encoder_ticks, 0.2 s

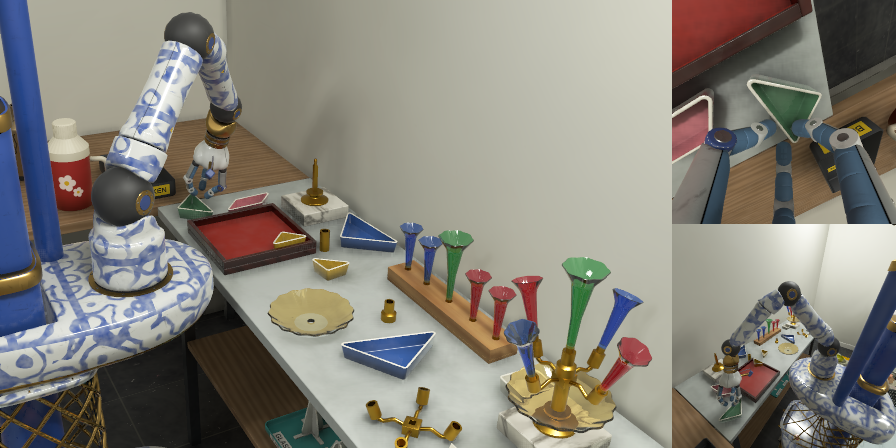R joints -31 37 16 103 18 37 -95, 354 407 67, -16 30 -94, -55 76 34, 20, tips 0 -18 147, 16 9 147, -15 8 147. Torso joints 491. Base. Camera -284 -1325 893, 46 77 -45, 87 -50 3
1691,2470,2226,3217,2250,2468,962,20,0,-18,147,16,9,147,-15,8,147,491,0,0,2048

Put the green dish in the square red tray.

1691,2490,2224,3210,2248,2453,964,20,0,-18,147,15,9,146,-15,8,147,491,0,0,2048
